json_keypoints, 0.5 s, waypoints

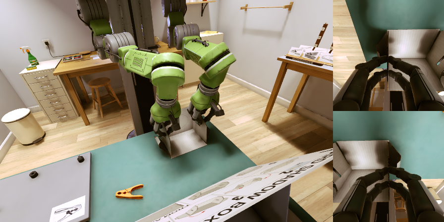R 565 -69 96, -29 -1 -96, 2 -100 1, 0, tips 18 -5 146, 18 7 146, -18 6 146, -18 -5 145. L 565 78 97, -29 2 -96, -3 -100 -1, 0, tips 18 4 146, 18 -8 146, -18 -7 146, -18 5 145. Base. Camera 975 -194 467, -78 27 -56, 37 93 -7
{"right": {"points": [599.7, -67.8, 210.6, 564.6, -59.0, 95.7, 564.9, -79.0, 95.9], "thumb": [18.5, -4.9, 146.1], "index": [18.4, 6.6, 146.2], "middle": [-18.4, 6.4, 145.5], "ring": [-18.4, -5.3, 145.3]}, "left": {"points": [600.3, 75.8, 211.6, 565.0, 68.1, 96.7, 565.7, 88.1, 96.9], "thumb": [18.4, 3.9, 145.9], "index": [18.4, -7.6, 146.3], "middle": [-18.4, -6.7, 145.8], "ring": [-18.4, 5.0, 145.4]}, "base": [0.0, 0.0, 0.000]}

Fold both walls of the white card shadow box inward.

{"right": {"points": [617.8, -67.8, 201.4, 573.5, -58.0, 89.8, 573.9, -78.5, 89.8], "thumb": [18.5, 17.0, 132.8], "index": [18.4, -23.9, 126.8], "middle": [-18.4, -22.1, 127.3], "ring": [-18.4, 20.8, 129.3]}, "left": {"points": [617.6, 75.0, 202.4, 573.2, 67.1, 90.7, 573.8, 87.0, 90.8], "thumb": [18.4, -17.0, 132.5], "index": [18.4, 23.7, 126.6], "middle": [-18.4, 22.5, 127.8], "ring": [-18.4, -21.0, 130.1]}, "base": [0.0, -0.1, 0.000]}
